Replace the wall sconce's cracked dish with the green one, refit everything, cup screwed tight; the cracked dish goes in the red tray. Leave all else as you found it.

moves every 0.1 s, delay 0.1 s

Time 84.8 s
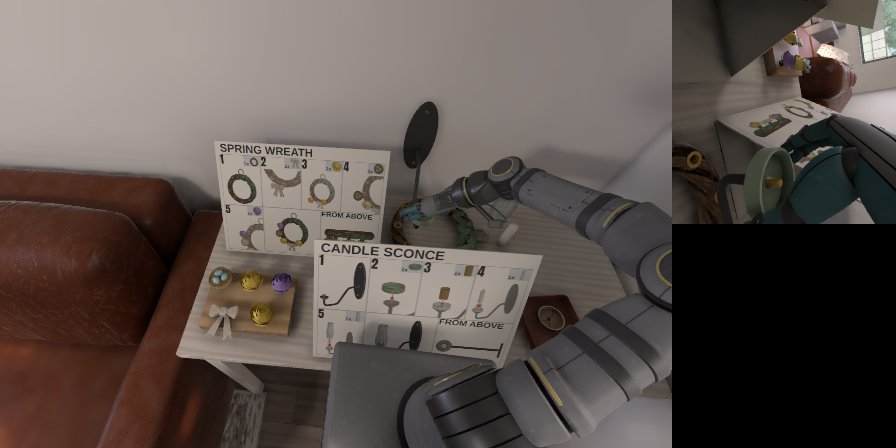C555 R553652365490589544403500477069t513498605i517580606m503580606e595577283

hold
R502488494499500500500t500496500i500504500m500504500
R506477488498500500500t500502500i500499500m500498500
R516474485494500499500t500509500i500492500m500491500
R528482485490500498500t500511500i500490500m500489500
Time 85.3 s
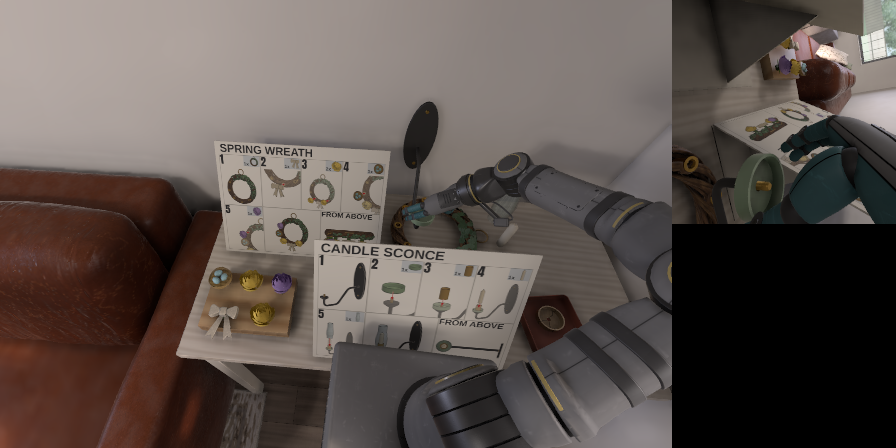C555 R555646362491591541403500477065t513500605i517578606m503579606e594573279

R542493485488500497500t500510500i500490500m500489500
R552503484488500497500t500503500i500496500m500495500
R557511483489500498500t500503500i500497500m500496500
R558517484490500498500t500502500i500497500
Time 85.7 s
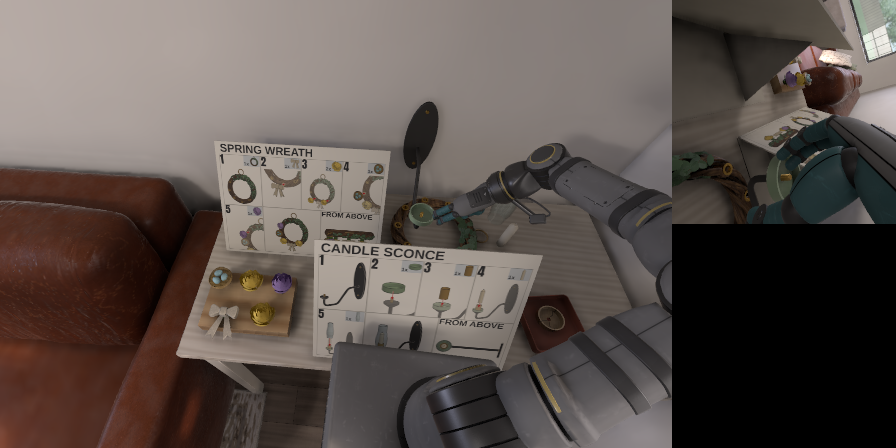C555 R570645356493595529403500478049t513508605i517570606m503569606e594572278

R558522485491500498500
R557526486491500497500t500500499i500499500m500498500
R554530487490500497500t500505499i500497499m500497499
R552534488490500497500t500500499i500499500m500499500
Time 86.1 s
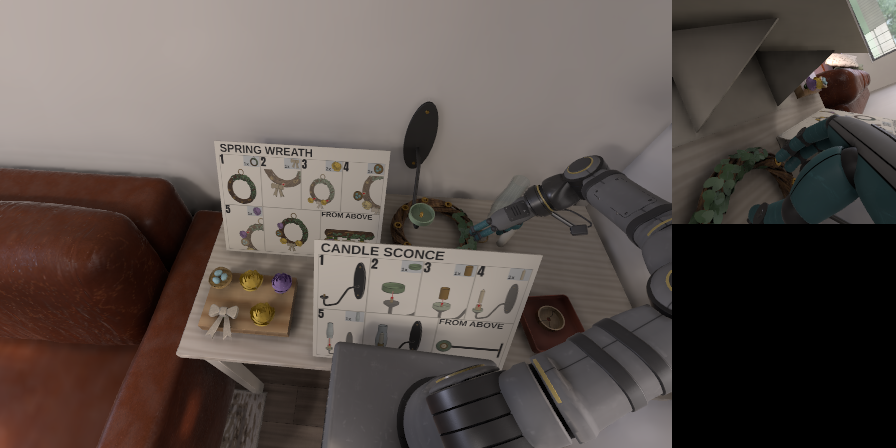C555 R591653350495598518403500478044t513510605i517568606m503567606e598579279

R546539490490501497500t500501500m500501500
R539542491490501497500
R526539494491500497500
R515532497492500498500
